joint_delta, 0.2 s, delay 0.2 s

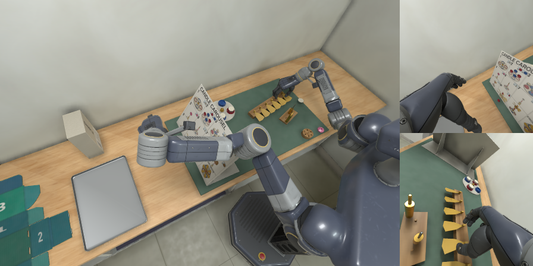R joints 75 57 -47 69 78 -98 -67, 449 -472 92, 0 0 -100, 66 75 0, 49, tips 15 15 125, 24 78 126, 7 78 125, -10 41 66, -22 40 59. L joints -8 111 75 59 -55 -107 -56, 601 289 388, 2 -23 -97, -93 35 -10, 96, tips 15 12 123, 21 -106 124, 4 -106 125, -13 -107 122, -28 -104 102. Torso joints 535. Base. Camera 297 474 981, 32 -40 -86, -74 -67 4

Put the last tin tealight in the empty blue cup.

R566531522403508440352501t500500500i500501500r500500500l500500500 B500500500
